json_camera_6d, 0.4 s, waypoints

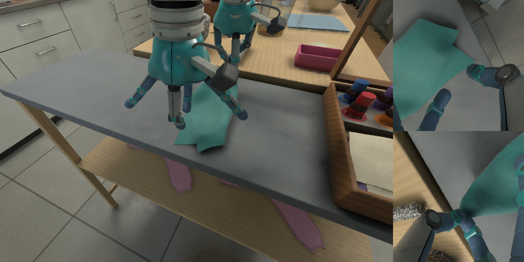R 85 -178 420, 10 47 88, -99 1 10, 0, tips 0 1 120, 75 0 122, 0 8 125, -83 0 119. L -22 -28 297, 0 70 71, -17 70 -69, 28, tips 0 21 123, 96 0 108, 0 -21 123, -95 0 110. Base. Head 0 46. Camera 1117, 0 -70 -72
{"right": {"position": [0.085, -0.178, 0.420], "rotation": [-0.037, 0.880, -0.473, -0.995, 0.013, 0.102], "gripper": 0.000, "thumb": [0.000, 0.001, 0.120], "index": [0.075, 0.000, 0.122], "middle": [0.000, 0.008, 0.125], "ring": [-0.083, 0.000, 0.119]}, "left": {"position": [-0.022, -0.028, 0.297], "rotation": [0.985, 0.121, -0.119, -0.170, 0.704, -0.690], "gripper": 0.028, "thumb": [0.000, 0.021, 0.123], "index": [0.096, 0.000, 0.108], "middle": [0.000, -0.021, 0.123], "ring": [-0.095, 0.000, 0.110]}, "base": [0.000, 0.000, 0.000], "head": [-0.002, 0.798]}

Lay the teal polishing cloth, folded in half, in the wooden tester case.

{"right": {"position": [0.085, -0.178, 0.420], "rotation": [-0.037, 0.881, -0.472, -0.995, 0.013, 0.102], "gripper": 0.000, "thumb": [0.000, 0.021, 0.105], "index": [0.075, 0.000, 0.122], "middle": [0.000, -0.028, 0.092], "ring": [-0.085, 0.000, 0.117]}, "left": {"position": [-0.021, -0.001, 0.341], "rotation": [0.985, 0.121, -0.120, -0.170, 0.704, -0.690], "gripper": 0.029, "thumb": [0.000, 0.022, 0.123], "index": [0.096, 0.000, 0.108], "middle": [0.000, -0.021, 0.123], "ring": [-0.096, 0.000, 0.108]}, "base": [0.000, 0.000, 0.000], "head": [-0.005, 0.796]}
